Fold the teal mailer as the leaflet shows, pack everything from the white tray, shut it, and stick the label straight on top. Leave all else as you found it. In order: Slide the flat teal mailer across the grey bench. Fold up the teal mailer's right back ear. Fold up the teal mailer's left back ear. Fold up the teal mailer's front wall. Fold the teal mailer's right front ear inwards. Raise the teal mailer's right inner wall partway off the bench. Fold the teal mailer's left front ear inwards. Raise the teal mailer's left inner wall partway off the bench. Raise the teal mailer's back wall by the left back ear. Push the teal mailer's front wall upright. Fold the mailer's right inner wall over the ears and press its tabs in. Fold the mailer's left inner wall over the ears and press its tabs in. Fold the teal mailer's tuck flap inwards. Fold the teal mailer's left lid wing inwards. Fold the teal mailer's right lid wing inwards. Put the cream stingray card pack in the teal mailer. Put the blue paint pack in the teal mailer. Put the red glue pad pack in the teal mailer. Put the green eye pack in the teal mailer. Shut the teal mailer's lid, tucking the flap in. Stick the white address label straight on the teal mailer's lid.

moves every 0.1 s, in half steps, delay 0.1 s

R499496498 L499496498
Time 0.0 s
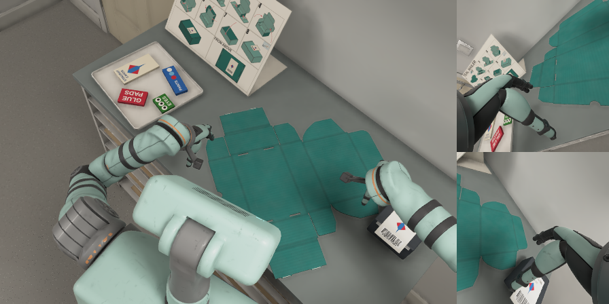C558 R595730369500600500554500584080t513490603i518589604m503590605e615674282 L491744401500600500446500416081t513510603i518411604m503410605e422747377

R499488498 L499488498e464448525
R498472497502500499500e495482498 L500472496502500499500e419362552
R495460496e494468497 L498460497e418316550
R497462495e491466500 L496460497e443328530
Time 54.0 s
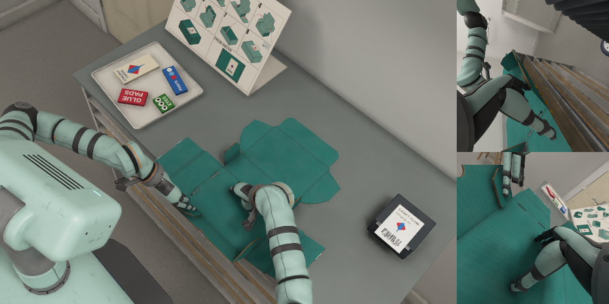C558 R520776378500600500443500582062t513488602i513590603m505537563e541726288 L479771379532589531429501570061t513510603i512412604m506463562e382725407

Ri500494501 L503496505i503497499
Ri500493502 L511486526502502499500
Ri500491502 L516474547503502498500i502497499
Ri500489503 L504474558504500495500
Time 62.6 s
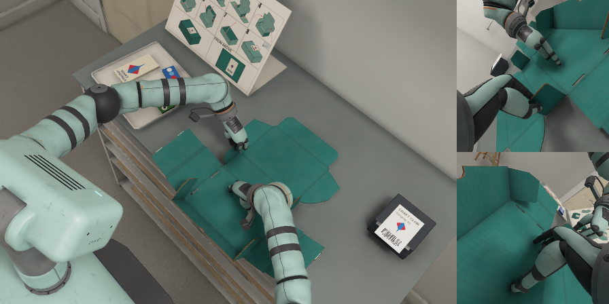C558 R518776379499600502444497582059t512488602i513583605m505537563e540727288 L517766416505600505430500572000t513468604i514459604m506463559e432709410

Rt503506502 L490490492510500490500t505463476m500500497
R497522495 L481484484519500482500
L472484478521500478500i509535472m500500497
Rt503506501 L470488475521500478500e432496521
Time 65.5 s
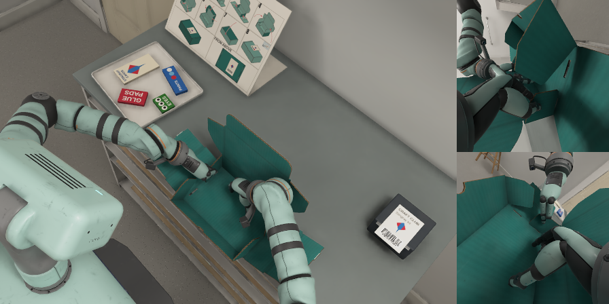C558 R518769377500600502443498582050t517493603i512575606m505537563e543724286 L499766399547575545430501572000t512466603i514457605m506462553e393721412

R454424442516496491500t496498500i501512497
R436448447516496491500t498499500
R415476452516498491500
R404494457516498491500
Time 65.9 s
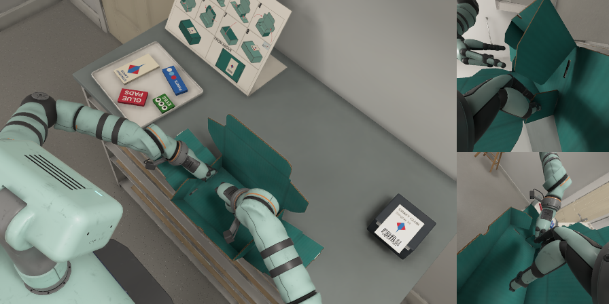C558 R507753366508599514441493581059t513490603i512586605m505537563e548721276 L499766399547575546430500572000t512466603i514457605m506462553e393721412

R401502459513496491500e468550500
R409518464511496492500
R421536470513498494500
R454554486509498496500
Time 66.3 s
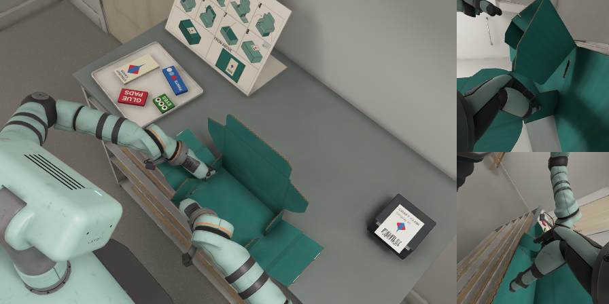C558 R487754357514596525439488578059t513489603i513586605m505537563e542732275 L499766399548575546430500572000t512466603i514457605m506462553e393721412

R492568503
R515552514
R522522521
R523504523 L494510499500496503500
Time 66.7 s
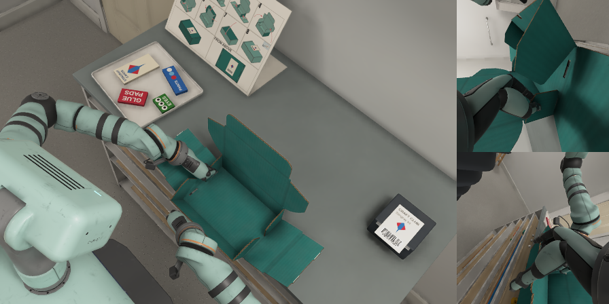C558 R482766357516594529438486577059t513489603i513586605m505537563e535740271 L499766399548575546430500572000t512466603i514457605m506462553e393721412

R523498523 L486508498501492502500
R523498523 L485508496508492494500
R523498523i500504498 L490510497515496487500
R516498516i500505498 L495510496520500483500
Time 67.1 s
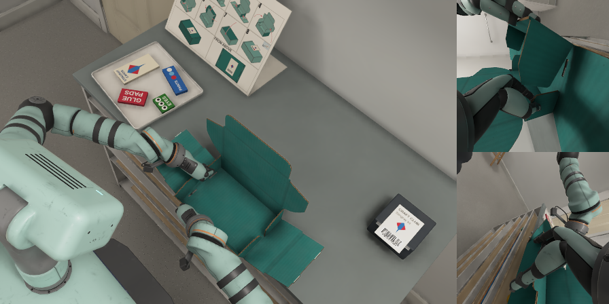C558 R487767363515594529438486577059t513489603i513586605m505537562e538737273 L497766399548572550428500569000t511466603i514457605m506462553e390724409

R507500507i499506498 L495510496522500482500
L495510496522498482500
Ri499505498 L496510498522498482500
R491498491i499504498 L496510498522498482500t508465476
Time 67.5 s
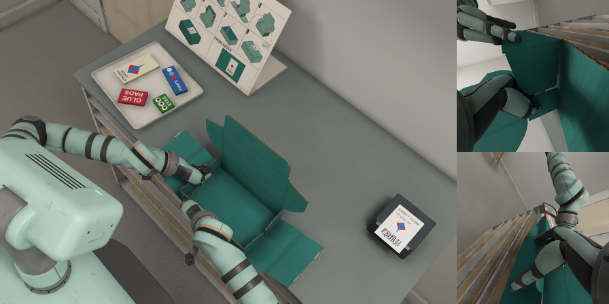C558 R490767365515594529438486577061t513489603i514589604m505537562e538736274 L497766398558555560428500569000t511466603i514457605m506462553e384734402

R482498481 L496512498522498482500
R477498474i499501500 L497510500515500487500
R477498474i500499500 L496510501
R484498484 L497512502503498500500
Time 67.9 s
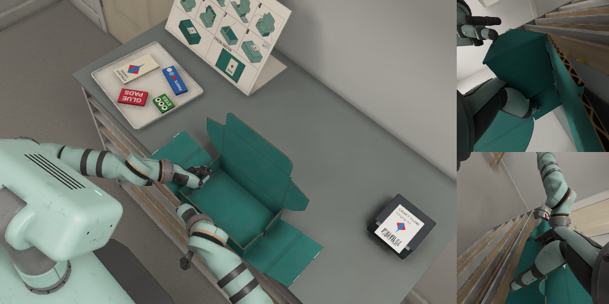C558 R486767361516594529438486577061t513489603i513590603m505537562e537738273 L497766398565537567428501569000t512466603i514457605m506462553e380742393

R493500493
L498512501
R500498500
hold
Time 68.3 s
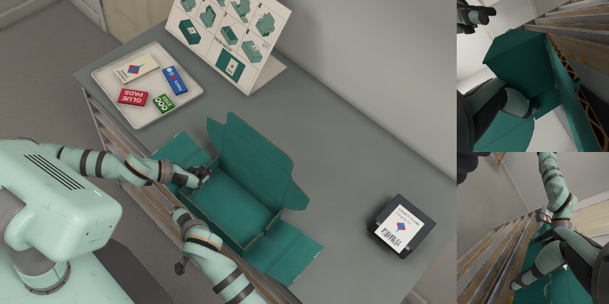C558 R484767359516594529438486577061t513489603i513589603m505537562e536739272 L497766398564537567428501569000t511466603i514457605m506462553e380742393

hold
hold
R502498499
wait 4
Ri501500501m500500507
Ri503500501m499506524
